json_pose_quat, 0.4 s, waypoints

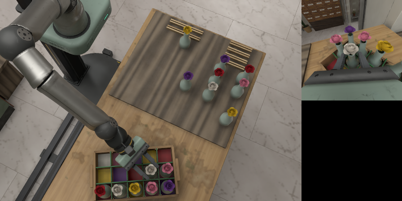R 624 -434 949, 81 -23 -53, -27 -96 0, 42. Base. Camera 665 -517 1946, -14 30 -94, 91 42 0
{"arm": {"position": [0.624, -0.434, 0.949], "rotation": [0.068, 0.868, -0.121, 0.478], "gripper": 0.042}, "base": [0.000, 0.000, 0.000]}

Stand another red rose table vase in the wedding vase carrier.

{"arm": {"position": [0.582, -0.410, 0.980], "rotation": [0.060, 0.875, -0.111, 0.468]}}
